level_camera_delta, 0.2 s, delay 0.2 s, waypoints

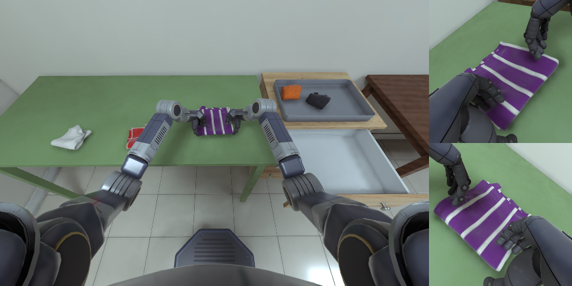R 81 628 510, -20 97 -13, -35 5 93, 52, tips 15 13 125, 21 80 125, 4 81 125, -13 80 122, -27 83 110. L -66 629 502, 20 97 -13, -35 -5 -93, 52, tips 15 -13 124, 21 -80 125, 4 -80 125, -12 -81 122, -27 -82 110. Base. Head 0 56. Camera 1491, 0 83 56, 100 0 0

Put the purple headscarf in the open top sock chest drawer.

R498532497500500500499t500500500i500500500m500500500r500500500l500500500 L500536503500500500501t500500500i500500500m500500500r500500500l500500500 B501500500
